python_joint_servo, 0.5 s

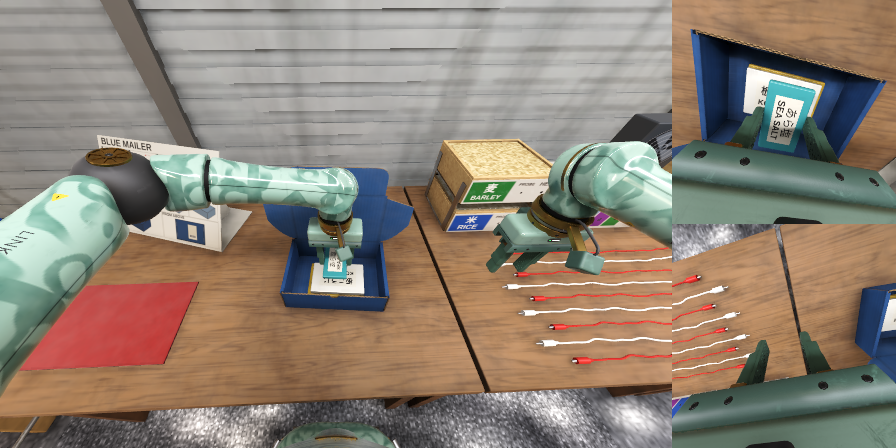R joints 60 68 -47 123 128 -129 94, 396 -333 197, 2 0 -100, -2 100 0, 44. L joints 96 10 -104 87 117 -90 101, 467 1 115, -1 0 -100, 4 100 0, 55. Torso joints 330. Base. Head 0 46. Camera 149 0 567, 70 0 -72, 0 -100 0
right.servo_j([1.041, 1.193, -0.815, 2.143, 2.241, -2.252, 1.632])
right.gripper.move(0.044)
left.servo_j([1.679, 0.171, -1.822, 1.513, 2.035, -1.567, 1.761])
left.gripper.move(0.055)
torso.move(0.330)
base.move(0.000, 0.000, 0.000)
head.move(0.001, 0.802)

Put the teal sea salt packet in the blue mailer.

left.servo_j([1.546, 0.141, -1.855, 1.419, 1.896, -1.479, 1.699])
left.gripper.move(0.052)
